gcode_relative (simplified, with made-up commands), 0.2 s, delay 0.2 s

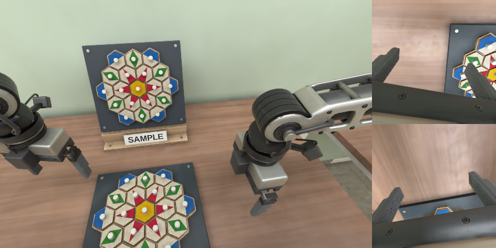R 299 -159 101, 0 0 -100, -100 -7 0, 110. L 362 258 121, 0 0 -100, -16 -99 0, 110. Base. Camera 121 -8 483, 71 -7 -70, -9 -100 0

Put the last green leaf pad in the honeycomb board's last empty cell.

T2 G91 G1 X-0.7 Y1.9 Z0.8
